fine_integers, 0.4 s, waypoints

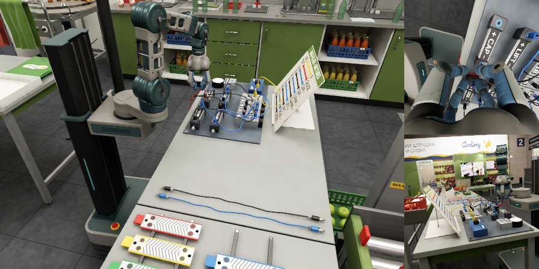R 346 178 978, 0 0 -100, 85 -52 0, 27, tips 0 -23 157, 23 0 157, 0 23 157, -23 0 157. Base. Camera 572 -1043 1584, -14 80 -59, 99 17 -1
34559,17834,97771,-27391,-15292,-16,2680,0,-2270,15702,2276,0,15734,0,2310,15716,-2310,0,15724,0,0,0

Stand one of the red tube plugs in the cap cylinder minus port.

34810,17805,95305,-28165,-13813,-23,2016,0,-2020,15602,1725,0,15533,0,1760,15516,-1760,0,15524,-5,0,-1
